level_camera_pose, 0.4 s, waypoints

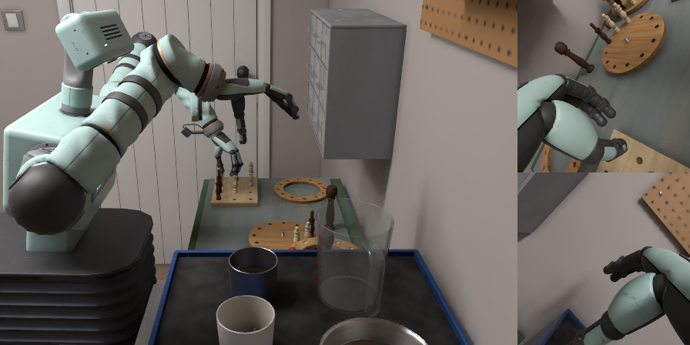R 15 265 836, 43 90 8, 89 -43 17, 81, tips 13 -10 103, 18 89 104, 3 90 105. L -93 572 1365, 0 100 1, -88 0 48, 25, tips 13 -21 104, 20 -58 105, 5 -58 105. Base. Camera 710, 0 39 92, 100 0 0
R504566459543590508589457517081t500500500i500500500m500500500 L477643591500600501412500548025t500500500i500500500m500500500 B500500500

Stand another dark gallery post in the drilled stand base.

L468654599500600500414500551025
